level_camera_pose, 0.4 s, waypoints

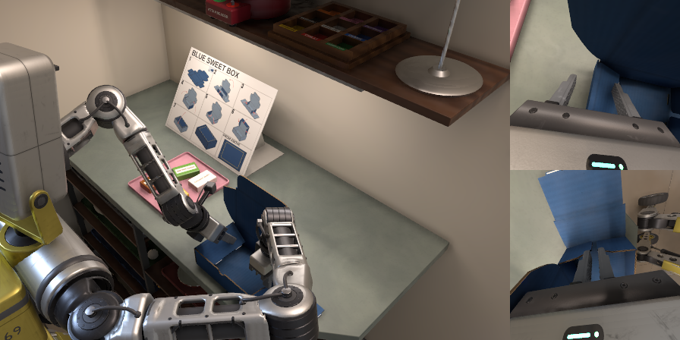R 39 923 717, -5 100 5, -70 0 -71, 14. L -87 928 876, 41 81 42, 71 0 -70, 66. Base. Camera 983, 0 63 78, 100 0 0
R510731429495600505430500429014 L478732469541581542571500430066 B500500500

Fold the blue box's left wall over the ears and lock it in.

R510730429495600505429500430016 L480738471550571550571500430027
